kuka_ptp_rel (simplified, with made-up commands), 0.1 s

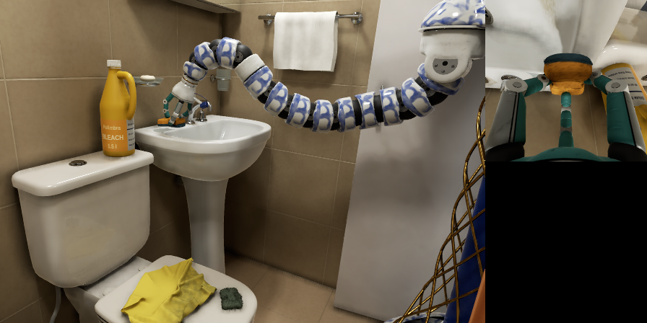R joints 54 24 -19 16 -20 -37 -54, 859 -663 916, 36 -28 -89, 88 42 23, 39, tips 0 -29 147, 27 18 147, -19 11 146. Torso joints 363. Camera 959 593 1130, -28 -92 -29, -96 28 5

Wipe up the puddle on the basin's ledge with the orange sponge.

PTP_REL {A1 0.55, A2 0.81, A3 1.15, A4 -1.40, A5 3.01, A6 1.19, A7 0.04}
GRIP(24.4)
